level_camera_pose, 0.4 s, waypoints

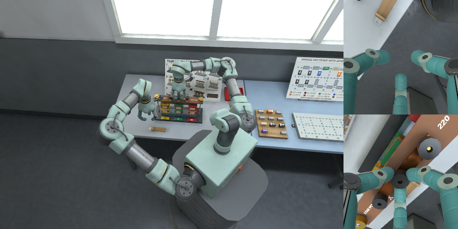R 12 974 853, -1 100 0, 0 0 -100, 20, tips 0 -19 146, 14 9 145, -16 8 146. L -163 926 662, 0 100 0, 86 0 -51, 33, tips 0 25 147, 21 -12 147, -21 -12 146. Base. Camera 1175, -3 81 59, 100 3 0
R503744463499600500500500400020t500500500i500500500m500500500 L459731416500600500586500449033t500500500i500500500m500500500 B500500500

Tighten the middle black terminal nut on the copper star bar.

R503743463500600500477500403003t500516492i482490489m520490488 L459731415500600500585500448034t500501500i499500500
